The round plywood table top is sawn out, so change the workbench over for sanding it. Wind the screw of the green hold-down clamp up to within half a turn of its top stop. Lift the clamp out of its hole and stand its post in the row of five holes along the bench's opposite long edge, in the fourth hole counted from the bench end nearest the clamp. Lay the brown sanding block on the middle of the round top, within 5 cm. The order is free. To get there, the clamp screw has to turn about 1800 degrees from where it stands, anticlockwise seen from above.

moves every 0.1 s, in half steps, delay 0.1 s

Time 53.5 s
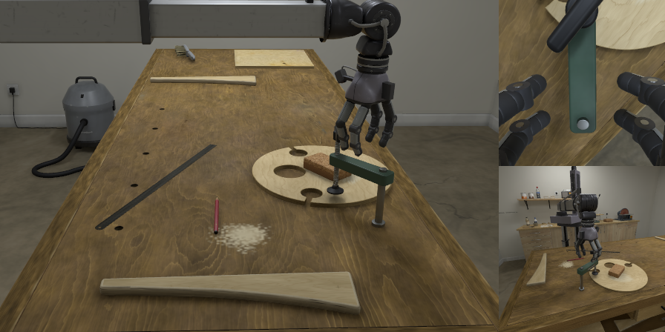C524 R559597500500600500578500562060t518462647i518538647m482537646r482462647e534536500

Rt500505500i500496500m500497500r500504500
Rt500508499i500488498m500489498r500512498
R500502500t500501500i500498500m500498500r500502500
R500512500i500502501m500502501r500499501e500512500
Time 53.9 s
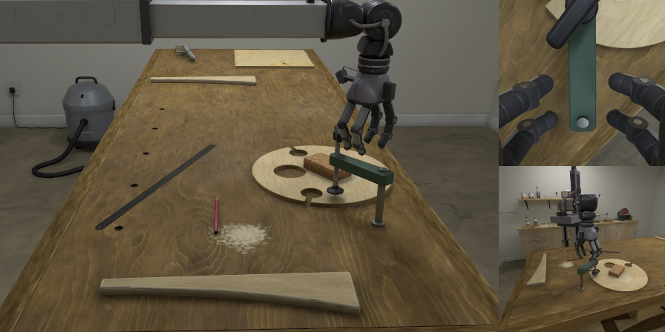C524 R559597500500600500578500562040t518471646i518527645m482527645r482473645e534536499

R500530500e500528500
R500544500m500504501r500496501e500540500
R500552500i500501500e500546500
R500550500e500544500
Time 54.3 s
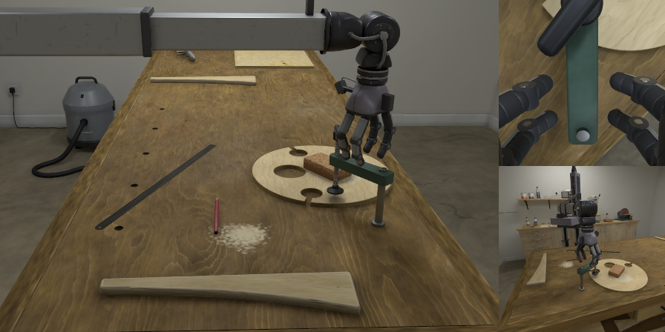C524 R559604500500600500578500562048t518468646i518532647m482532647r482469647e534541499

R500542500e500542500
R500524500e500524500
hold
hold
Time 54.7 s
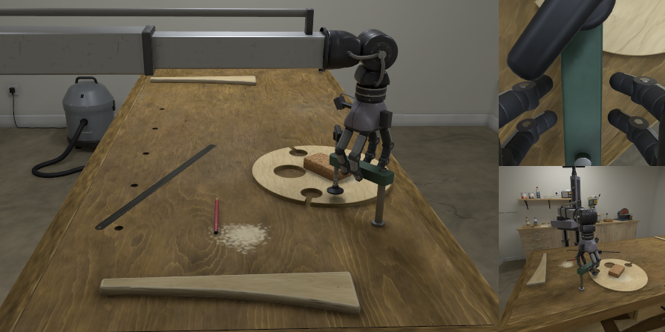C524 R559611500500600500578500562048t518468646i518532647m482532647r482468647e534550499

R498498502500502500500t500503500i500496500m500497500r500504500
R498500502500504500500t500504500i500495500m500495500r500505500
Rt500504500i500495500m500495500r500505500
Rt500504500i500495500m500495500r500506500
